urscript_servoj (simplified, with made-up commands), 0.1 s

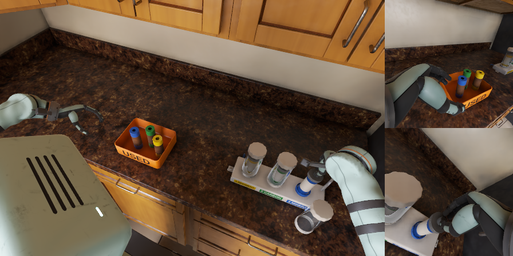R joints 64 83 -47 97 96 -80 61, 559 -401 167, -1 0 -100, 100 -10 -1, 11, tips 13 28 102, 18 51 103, 4 54 104. L joints -34 86 36 118 144 -49 25, 376 329 176, -3 -75 -66, -100 4 0, 56, tips 13 -5 104, 18 -74 105, 3 -73 105. Torso joints 272. Base. Camera 78 -210 777, 57 29 -77, 46 -89 1
right: servoj([1.1172, 1.4550, -0.8127, 1.6927, 1.6669, -1.3979, 1.0565])
right: rq_move(219)
right: set_thumb([0.013, 0.028, 0.102])
right: set_index([0.018, 0.051, 0.103])
right: set_middle([0.004, 0.054, 0.104])
left: servoj([-0.5860, 1.5031, 0.6317, 2.0610, 2.5094, -0.8470, 0.4304])
left: rq_move(78)
left: set_thumb([0.013, -0.005, 0.104])
left: set_index([0.018, -0.074, 0.105])
left: set_middle([0.003, -0.073, 0.105])
set_torso([0.272])
set_base([0.000, 0.000, 0.0000])

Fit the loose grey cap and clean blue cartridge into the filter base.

right: servoj([1.1134, 1.5236, -0.7883, 1.7464, 1.7216, -1.4037, 1.0454])
right: rq_move(193)
right: set_thumb([0.013, 0.021, 0.103])
right: set_index([0.018, 0.058, 0.104])
right: set_middle([0.004, 0.060, 0.104])
left: servoj([-0.5886, 1.4971, 0.6328, 2.0622, 2.5087, -0.8495, 0.4285])
left: set_thumb([0.012, -0.004, 0.104])
left: set_middle([0.003, -0.074, 0.105])
